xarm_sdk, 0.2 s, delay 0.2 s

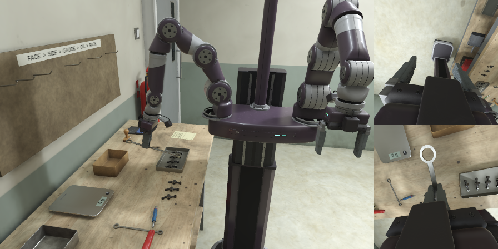R 139 -491 200, 6 -20 -98, -100 2 -6, 11. L 394 188 374, 0 0 -100, 0 -100 0, 94. Camera 1141 -118 743, -91 -17 -39, -18 98 0
right.set_servo_cartesian([138.9, -491.5, 200.0, -176.3, -11.5, -91.9])
right.set_gripper_position(95)
left.set_servo_cartesian([394.0, 187.6, 374.0, -179.9, 0.1, 0.0])
left.set_gripper_position(850)

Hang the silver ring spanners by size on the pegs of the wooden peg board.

right.set_servo_cartesian([121.8, -519.8, 270.8, -175.7, -17.9, -93.2])
right.set_gripper_position(0)
left.set_servo_cartesian([393.8, 188.3, 374.0, -180.0, 0.0, 0.0])
